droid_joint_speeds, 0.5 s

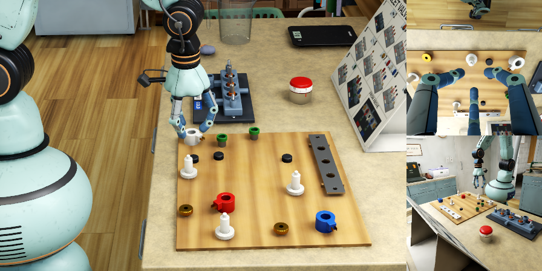R joints 92 15 125 12 40 -73, -22 -387 992, 1 -1 -100, 87 -49 2, 42, tips 0 -29 146, 26 14 147, -26 14 147. Torso joints 287. Base. Camera -1285 -414 1697, 87 0 -50, -1 -100 -2

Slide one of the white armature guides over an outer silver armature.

[0.02, 0.12, 0.06, 0.05, -0.17, -0.09, 0.70, 0.000, 0.000, 0.000, 0.000, 0.000, 0.000, 0.000, 0.000, 0.000, 0.000, 0.000, 0.000, 0.000]
